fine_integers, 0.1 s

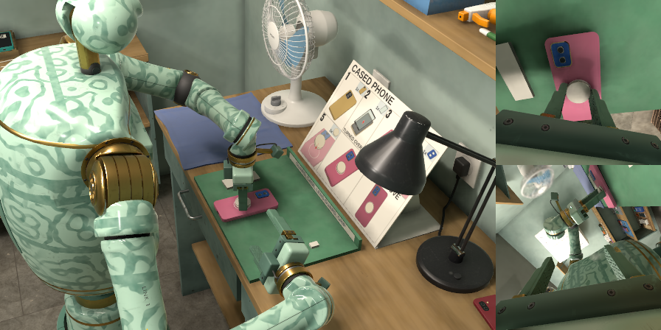R 328 -236 168, -1 100 0, -38 0 -92, 84. L 378 18 41, 0 0 -100, -34 -94 0, 37. Base. Camera -46 -1093 1045, 29 74 -60, 93 -36 0
32753,-23647,16811,-15500,3025,3145,8438,37781,1837,4107,-30933,5410,-53,3745,0,0,0

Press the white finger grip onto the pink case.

32801,-23658,16838,-15500,3027,3147,8438,37692,1768,4167,-30925,5425,4,15,2,-1,0
